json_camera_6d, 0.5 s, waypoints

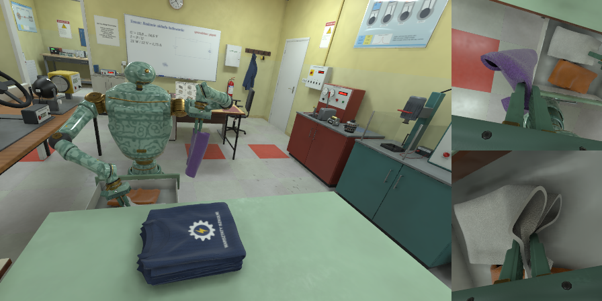R -510 288 1030, 29 90 31, -94 34 -10, 11. L -150 -103 1069, -17 95 27, -94 -8 -33, 8. Base. Camera 1459, 13 -90 -41
{"right": {"position": [-0.510, 0.288, 1.030], "rotation": [0.199, 0.263, -0.944, -0.936, 0.337, -0.103], "gripper": 0.011}, "left": {"position": [-0.150, -0.103, 1.069], "rotation": [0.296, 0.307, -0.904, -0.940, -0.075, -0.333], "gripper": 0.008}, "base": [0.000, 0.000, 0.000]}

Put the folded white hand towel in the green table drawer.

{"right": {"position": [-0.530, 0.313, 1.035], "rotation": [0.204, 0.262, -0.943, -0.941, 0.317, -0.116], "gripper": 0.007}, "left": {"position": [-0.150, -0.103, 1.069], "rotation": [0.296, 0.307, -0.905, -0.940, -0.075, -0.333], "gripper": 0.006}, "base": [0.000, 0.000, 0.000]}
